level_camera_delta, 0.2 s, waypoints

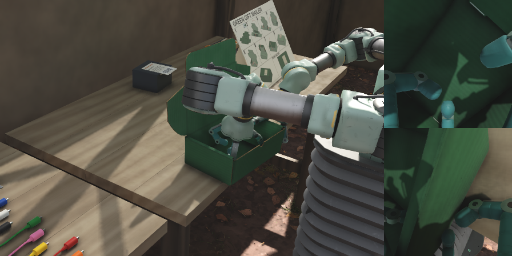R 243 755 1310, -44 82 -36, 63 57 52, 81, tips 0 -107 129, 17 10 108, -17 10 108. L 139 735 1213, -15 96 24, 87 1 50, 84, tips 0 112 126, 16 -9 108, -16 -10 108. Base. Camera 1539, 2 48 88, 100 -5 0

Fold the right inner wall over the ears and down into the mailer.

R495490497498500502501t500497498i500499500m500500500 L513513515498498502499t500499501i500500501m500500500 B500500500
